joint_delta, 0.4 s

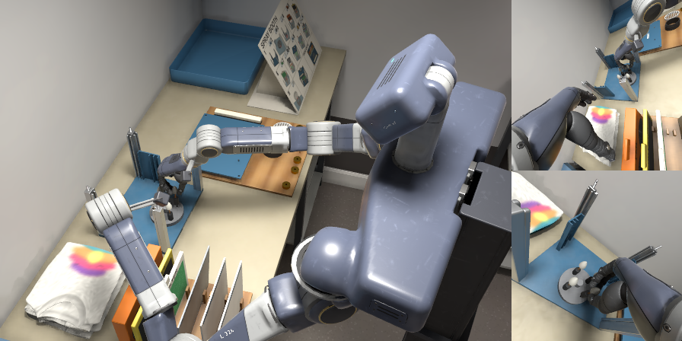R joints 20 55 -65 61 33 -57 25, 657 -96 900, 0 0 -100, 98 21 0, 10, tips 15 33 124, 24 56 125, 6 59 125, -10 43 56, -22 42 51. L joints 41 65 -53 85 65 -84 -11, 571 189 1082, 0 0 -100, -77 63 0, 96, tips 15 12 123, 21 -106 124, 4 -106 125, -13 -107 122, -28 -104 102. Torso joints 647. Base. Camera -48 700 2055, 34 -61 -72, -88 -48 0

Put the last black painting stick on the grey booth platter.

R480509493483486483508490t500509497i500498499m500493497r500500500l500500500 B500500500
